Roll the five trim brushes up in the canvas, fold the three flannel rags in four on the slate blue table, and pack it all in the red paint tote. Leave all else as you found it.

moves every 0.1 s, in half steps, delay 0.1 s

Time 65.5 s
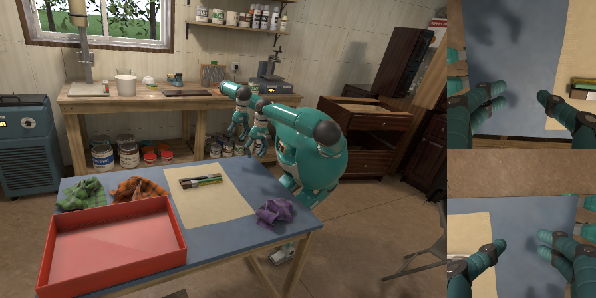C528 R534636547500600500590500543039t500472646i512528647m488528647e514589616 L554636507500600500410500457039t500529645i512473647m488472646e601579448

B475467501
B476468500
B478470500
B481475500
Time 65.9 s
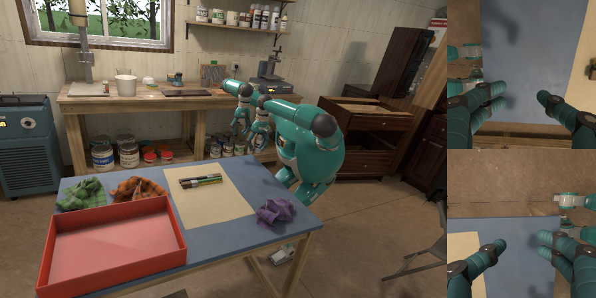C528 R538636565500600500590500543039t500472646i512528647m488528647e518589633 L558636524500600500410500457039t500529645i512473647m488472646e604579465

B485481500
B491488500
B497495501
B500497504
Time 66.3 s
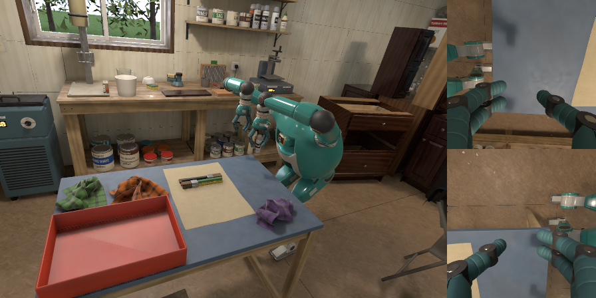C528 R540636574500600500590500543039t500472646i512528647m488528647e520589644 L560636533500600499410499457039t500529645i512473647m488472646e607579476

B500495509
B500490516
B500485522
B500480528
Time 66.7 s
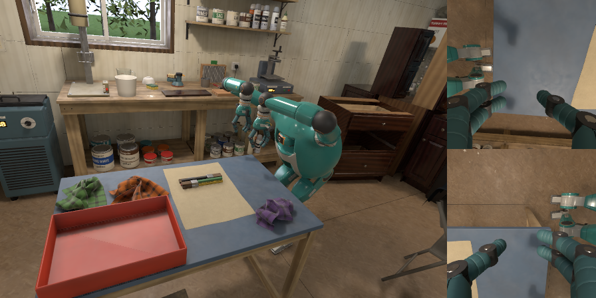C528 R539636572500600500588500547039t500472646i512528647m488528647e516589642 L561636533500600500412500453039t500529645i512473647m488472646e610579478

B501477534
B501474540
B501471545
B501468548
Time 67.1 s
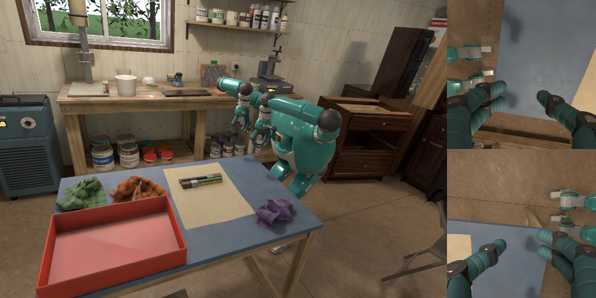C528 R538636570500600500583500556039t500472646i512528647m488528647e509589638 L563636533500600500417500444039t500529645i512473647m488472646e617579483

B502466551
B502464555
B502463557
B502463558
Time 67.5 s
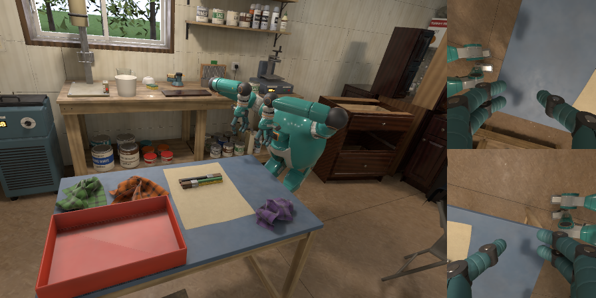C528 R536636567500600500573500568039t500472646i512528647m488528647e498589630 L567636534500600500427500432039t500529645i512473647m488472646e627579493

B502462558
B502462558
B502463557
B502464555
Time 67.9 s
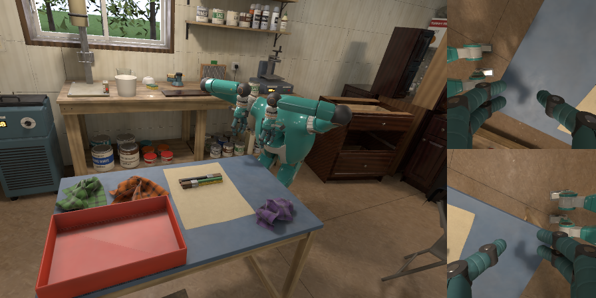C528 R535636563500600500560500580039t500472646i512528647m488528647e486589618 L571636536500600500440500420039t500529645i512473647m488472646e638579506

B502466552
B501468549
B501471546
B501474541
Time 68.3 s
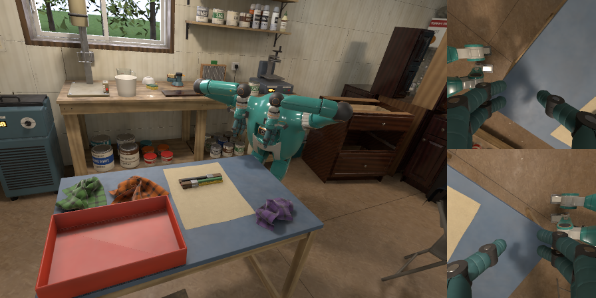C528 R534636559500600500547500588039t500472646i512528647m488528647e477589606 L574636538500600500453500412039t500529645i512473647m488472646e645579519

B501477535
B501480529
B500484523
B500489517
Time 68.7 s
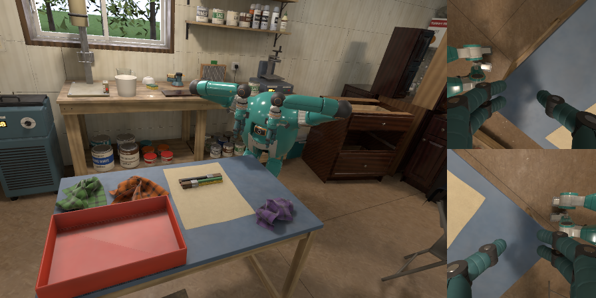C528 R534636557500600500538500593039t500472646i512528647m488528647e473589596 L576636540500600500462500407039t500529645i512473647m488472646e649579529

B500493511
hold
hold
hold
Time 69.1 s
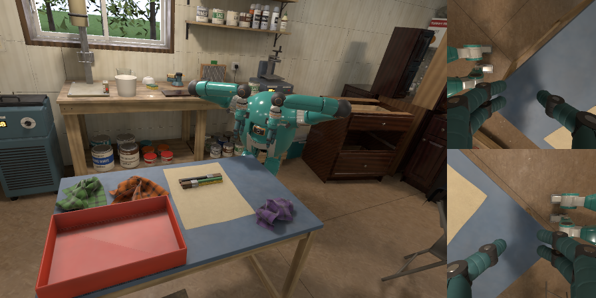C528 R534636556500600500535500594039t500472646i512528647m488528647e471589593 L577636540500600500465500406039t500529645i512473647m488472646e650579532

hold
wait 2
B500498503
B500494510
B500489517
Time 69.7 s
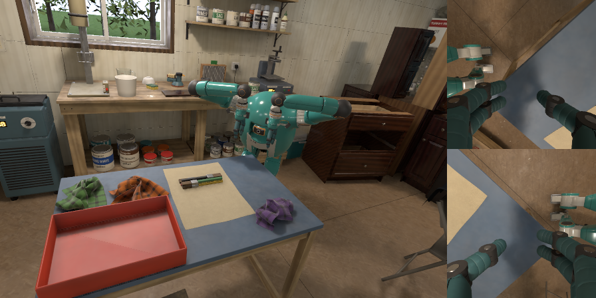C528 R534636556500600500535500594039t500472646i512528647m488528647e471589593 L577636540500600500465500406039t500529645i512473647m488472646e650579532

B500485524
B501481530
B501477536
B501474541
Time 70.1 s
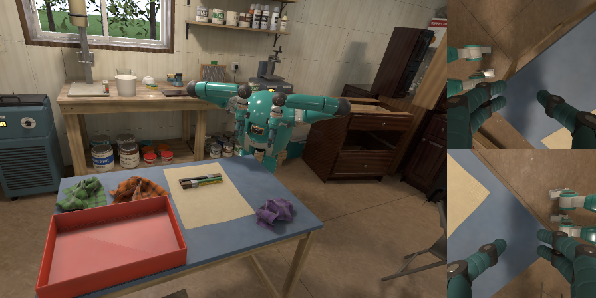C528 R535636554500600500528500596039t500472646i512528647m488528647e469589587 L578636541500600500471500404039t500529645i512473647m488472646e652579538

B501471546
B501468550
B502466554
B502464556
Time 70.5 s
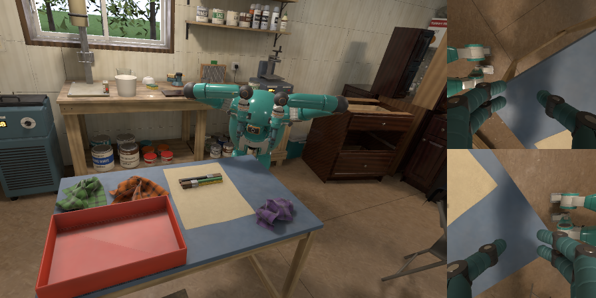C528 R536636551500600500515500599039t500472646i512528647m488528647e467589574 L581636544500600500485500401039t500529645i512473647m488472646e654579551

B502463559
B502462560
B502462560
B502462559
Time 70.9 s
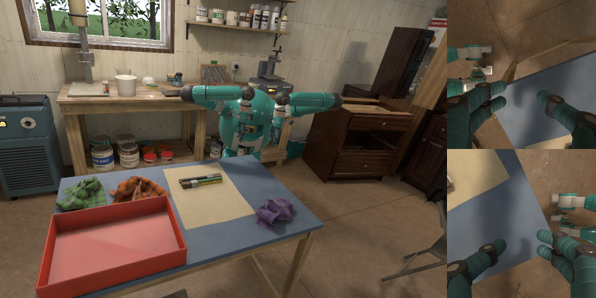C528 R538636546500600500495500600039t500472646i512528647m488528647e466589553 L584636548500600500504500400039t500529645i512473647m488472646e654579572

B502463558
B502465557
B502467554
B502469550
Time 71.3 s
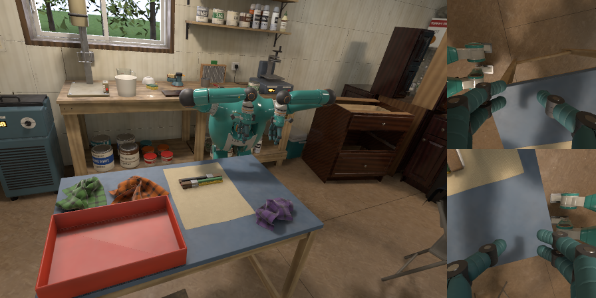C528 R541636543500600500480500598039t500472646i512528647m488528647e468589541 L585636552500600500520500402039t500529645i512473647m488472646e652579584

B501471545
B501474541
B501478535
B500482529
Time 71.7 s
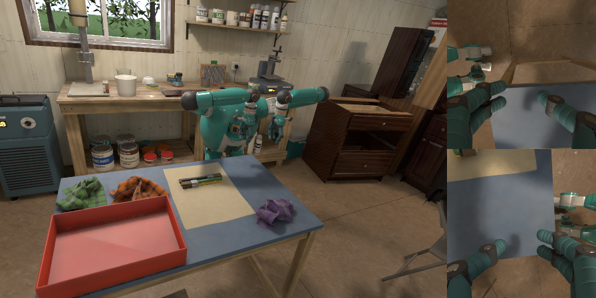C528 R544636540500600500465500594039t500472646i512528647m488528647e472589526 L586636556500600500535500406039t500529645i512473647m488472646e647579599

B500486523
B500489516
B500494509
hold
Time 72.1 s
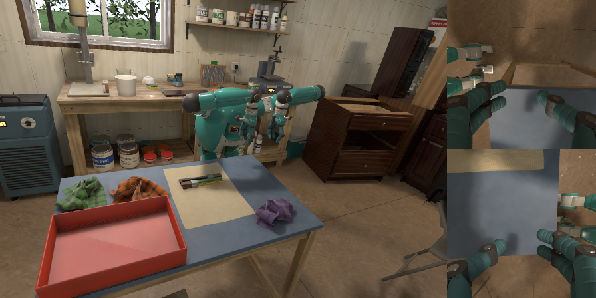C528 R545636539500600500460500592039t500472646i512528647m488528647e474589522 L586636558500600500540500408039t500529645i512473647m488472646e645579603

B500498500
B500494500
B500489500
B500486500
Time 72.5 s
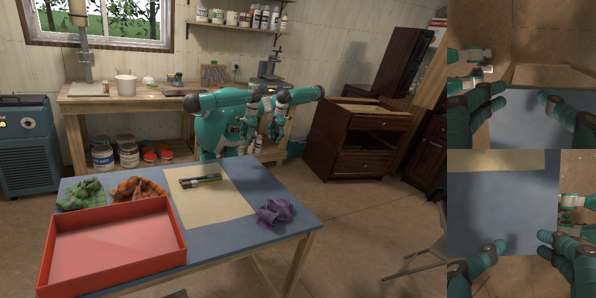C528 R545636539500600500459500591039t500472646i512528647m488528647e473589521 L586636558500600500541500409039t500529645i512473647m488472646e643579603

B500483500
B501480500
B501476500
B500474500
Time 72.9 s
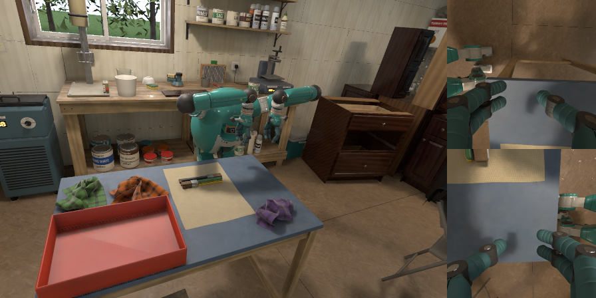C528 R538636536500600500459500591039t500472646i512528647m488528647e467589518 L579636555500600500541500409039t500529645i512473647m488472646e637579600

B500471500
B500469500
B501467500
B501465500
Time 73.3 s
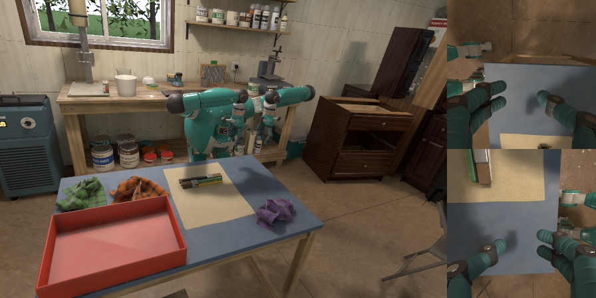C528 R527636531500600500459500591039t500472646i512528647m488528647e456589513 L568636549500600500541500409039t500529645i512473647m488472646e626579595

B501463500
B500462500
B500462500
B500461499
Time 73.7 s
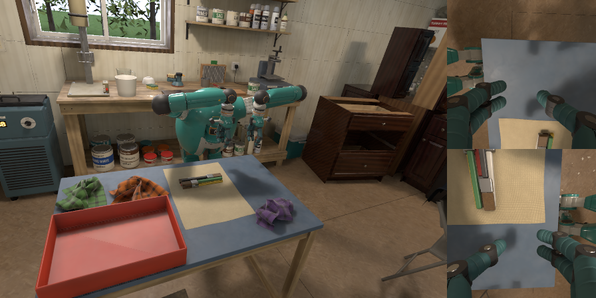C528 R511636523500600500459500591039t500472646i512528647m488528647e438589505 L552636542500600500541500409039t500529645i512473647m488472646e608579586

B501461499
B501461500
B501462500
B500463500
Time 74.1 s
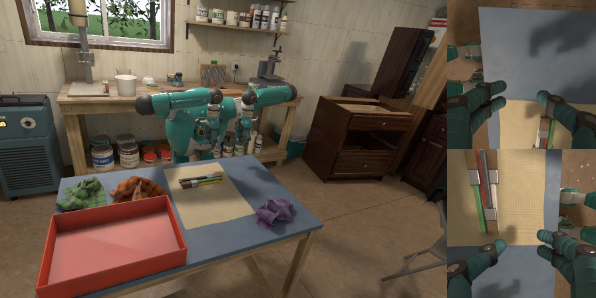C528 R497636517500600500459500591039t500472646i512528647m488528647e426589499 L538636535500600500540500409039t500529645i512473647m488472646e596579581

B500464500
B500465500
B501467500
B501470500
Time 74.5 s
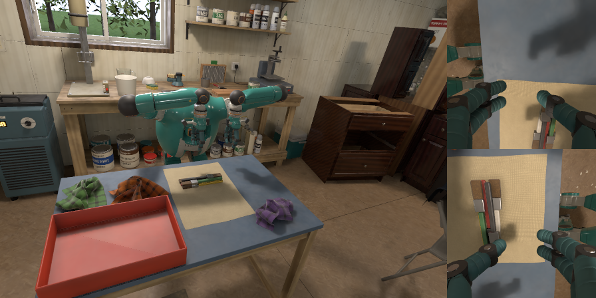C528 R481636509500600500459500591039t500472646i512528647m488528647e408589491 L522636528500600500540500409039t500529645i512473647m488472646e579579573

B500472500
B500475500
B500478500
B501481500
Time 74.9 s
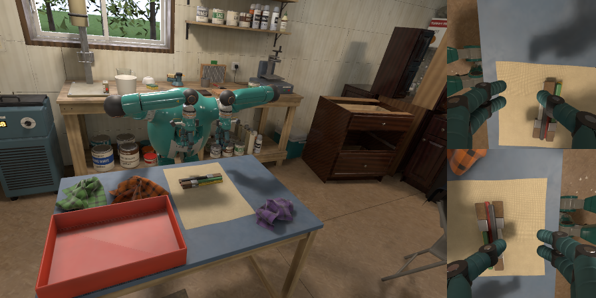C528 R471636505500600500459500591039t500472646i512528647m488528647e400589487 L513636523500600500540500409039t500529645i512473647m488472646e571579569

B501484500
B500488500
B500491500
B500495500
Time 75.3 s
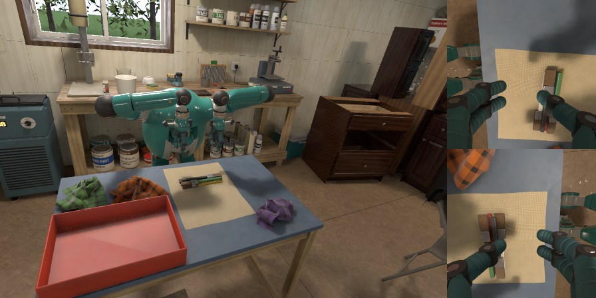C528 R465636502500600500459500591039t500472646i512528647m488528647e394589484 L506636520500600500540500409039t500529645i512473647m488472646e564579566

hold
hold
hold
hold
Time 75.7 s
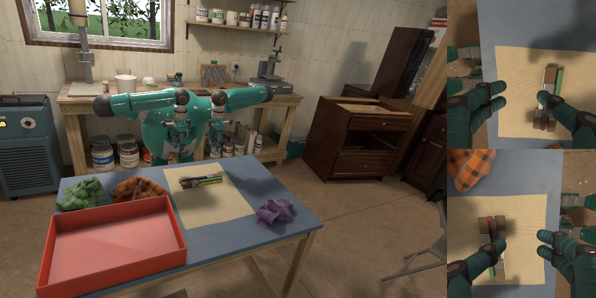C528 R464636501500600500459500591039t500472646i512528647m488528647e393589484 L505636520500600500540500409039t500529645i512473647m488472646e563579565

hold
R499518507 L495516503
R499538514 L487534510
R498558522 L480556515
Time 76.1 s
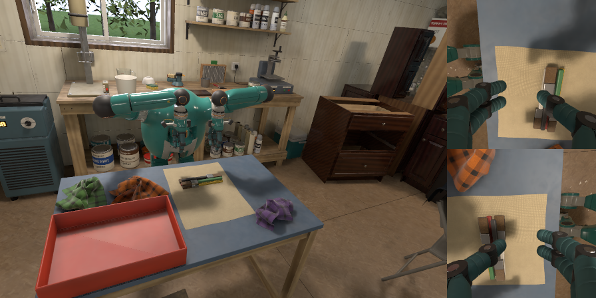C528 R464637502500600500459500591039t500471646i512528647m488528647e393590484 L505637520500600500540500409039t500529645i512473647m488472646e563580565

R499572527i500499500m500499500 L475570519t500499500i500501500m500501500
R499580530e506532489 L473576522
R498580529e507532491 L475574521500498503500
R498570522e505528491 L483566515
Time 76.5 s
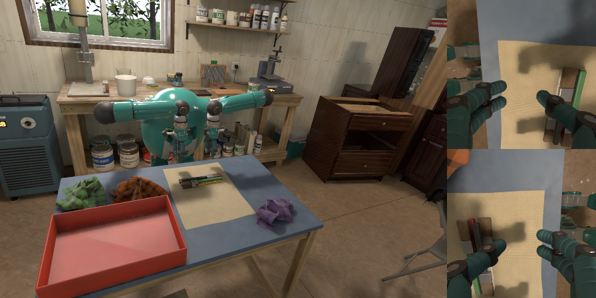C528 R463652507500600500459500591038t500471646i512527647m488527647e394596482 L500651524501600500540500409038t500528645i512473647m488473646e563584561

R499558512 L489554507
R499542504 L495540503
R499528502 L499526502
R502512501 L500512500
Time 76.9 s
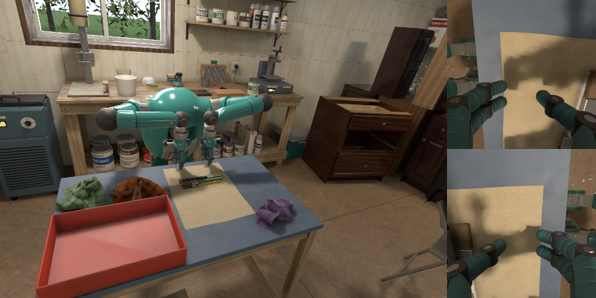C528 R463665511500600500459500591038t500471646i512527647m488527647e395602480 L497663526500600500541500409037t500528645i512473647m488473646e562589557

hold
hold
hold
R500506497 L501506498
R500514497 L501514498
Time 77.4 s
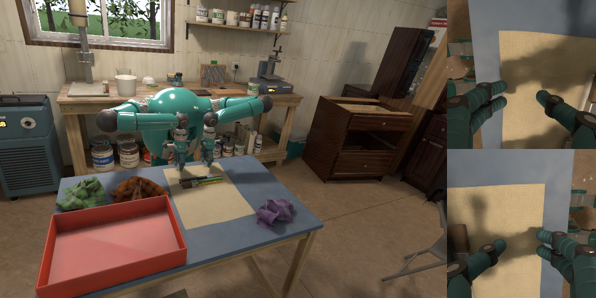C528 R463666511500600500459500591038t500471646i512527647m488527647e396603480 L497665526500600500541500409037t500528645i512473647m488473646e562590557

R501520498 L501518498
R500518500 L500518500
R500510500 L500512500e497498498
hold
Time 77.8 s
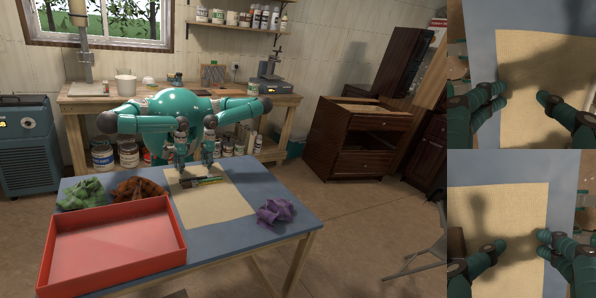C528 R463670510500600500459500591038t500471646i512527647m488527647e396605479 L497669526500600501541501409037t500528645i512473647m488473646e562592556

R500500500
hold
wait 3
R502500501
hold
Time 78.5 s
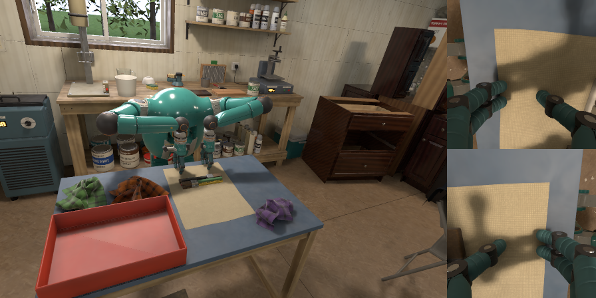C528 R463670511500600500459500591038t500471646i512527647m488527647e396605479 L497669526500600500541500409037t500528645i512473647m488473646e562591556

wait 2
R500502500 L500502500
hold
R500502500 L500502500
hold
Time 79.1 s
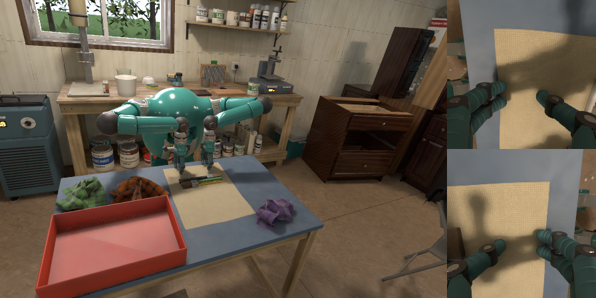C528 R463670511500600500459500591038t500471646i512527647m488527647e396605479 L497669526500600500541500409037t500528645i512473647m488473646e562591556

hold
R501502498t500501500 L501502498
R501502496t500507498i500496499m500496499 L501502496t500496499i500503499m500503499
R502502494t500513496i500491498m500491498 L502500494t500497500i500503500m500503500
R503502492t500516495i500488497m500488497 L502500494t500497500i500503500
R504502495t500512496i500489497m500489497 L504500495t500492498i500507499m500506499
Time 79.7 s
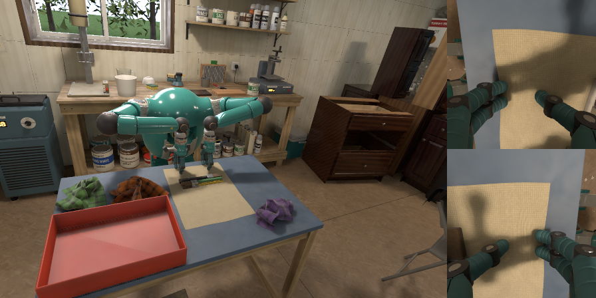C528 R464670510500600500459500591028t500478644i512523646m488523646e396605479 L498669525500600500541500409033t500525645i512475646m488475646e562592556

R502500497t500496503i500501502m500501502 L504500495t500496500i500505500m500504500
R501500496t500494503i500504502m500504502 L502500494t500497501m500504501
R502500494t500500502i500500501m500500501 L502500494t500498502i500503501m500503501
R502500494t500501502i500497501m500498501 L501500496t500497500i500504500m500504500
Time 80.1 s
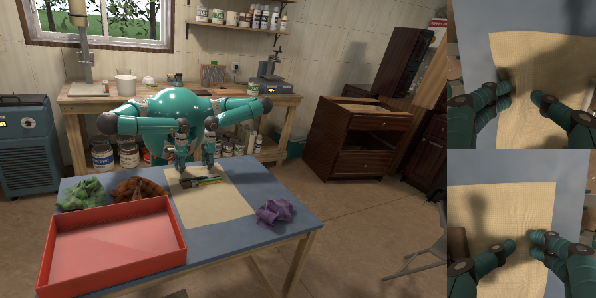C528 R464671509500600500459500591018t500483644i512518646m488518645e396606479 L498669524500600500541500409024t500520645i512480646m488479646e562592556

R502500494i500497501 L502502494t500495500i500505500m500505500
R502500494t500502501i500497501m500497501 L502502494t500495500i500505500m500505500
R502502494t500504500i500496500m500496500 L504500495t500495500i500505500m500505500
R502502494t500504500i500495500m500496500 L504502495t500496500i500505500m500505500
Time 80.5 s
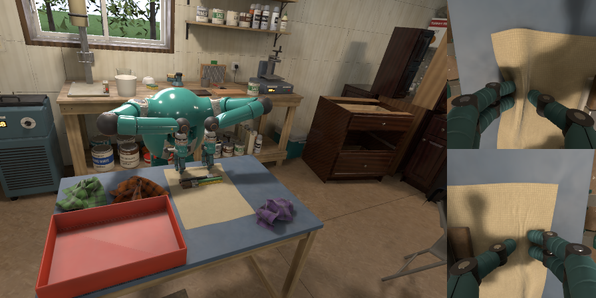C528 R465670508500600500459500591013t500485645i512515647m488516646e396606479 L499669523500600500541500409014t500516645i512485646m488484647e562592555

R502502494t500504500i500495500m500496500 L502502494t500496499i500503499m500503499
Rt500504500i500495500m500496500 L502500494t500490496i500507497m500507497
R502502497t500504500i500495500m500496500 Lt500486494i500510496m500511496
Rt500504500i500495500m500496500 L501500498t500488494
